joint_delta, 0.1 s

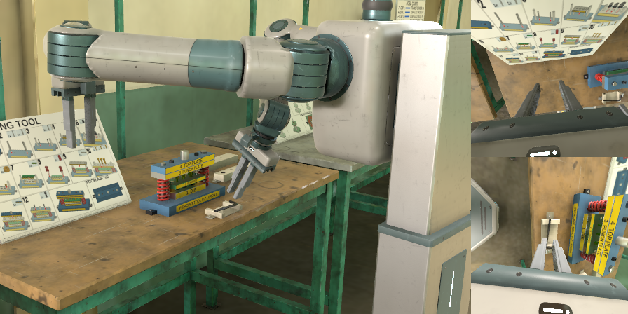R joints 96 3 -125 131 -133 77 -131, 450 16 66, 45 6 -89, 89 0 45, 16. L joints 96 53 -93 92 93 -92 46, 639 384 230, 0 0 -100, 14 -99 0, 49. Torso joints 736. Base. Camera -672 1211 579, 66 -71 -24, -72 -69 3

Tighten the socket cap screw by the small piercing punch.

R580569543517648415399500 B500500500
